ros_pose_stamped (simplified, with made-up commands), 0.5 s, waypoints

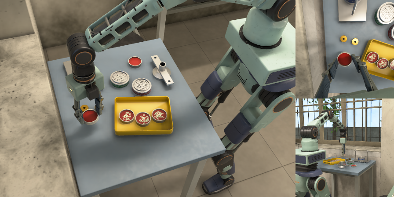R 672 66 76, 1 0 -100, -95 -31 -1, 54. Base. Camera 733 699 929, -24 -58 -78, -95 32 5
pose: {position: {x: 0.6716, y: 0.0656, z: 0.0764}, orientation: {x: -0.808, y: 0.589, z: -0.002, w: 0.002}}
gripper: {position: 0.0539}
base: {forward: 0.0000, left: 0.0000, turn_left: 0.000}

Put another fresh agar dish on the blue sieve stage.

pose: {position: {x: 0.6675, y: 0.0100, z: 0.1689}, orientation: {x: -0.808, y: 0.589, z: -0.002, w: 0.001}}
gripper: {position: 0.0515}
base: {forward: -0.0001, left: 0.0001, turn_left: 0.000}
